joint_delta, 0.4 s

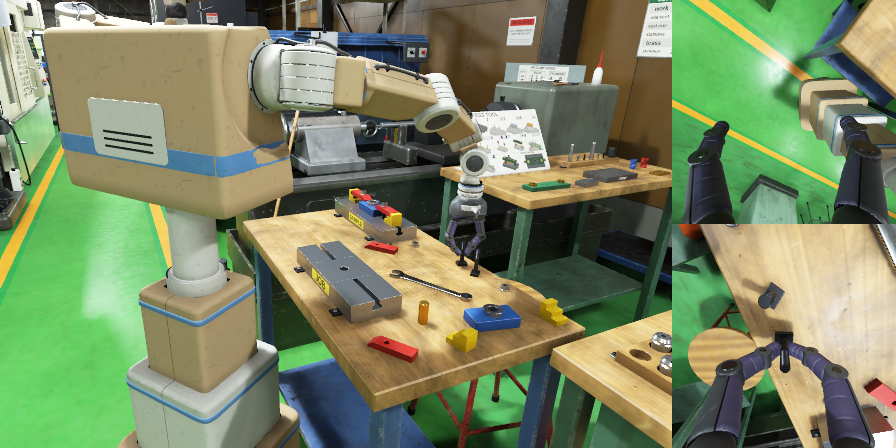R joints 83 30 -127 36 -57 27 -17, 477 -457 42, 0 0 -100, -55 83 0, 5, tips 0 -10 146, 0 11 146. L joints 132 59 -130 118 -79 17 -127, 325 399 241, 0 0 -100, 0 -100 0, 126, tips 0 75 146, 0 -74 147. Torso joints 611. Base. Camera -642 -706 520, 82 46 -35, 49 -87 1

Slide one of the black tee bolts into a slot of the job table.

R557543525608462450481495t500511495i500483492 L500501500501500500500500 B500500500
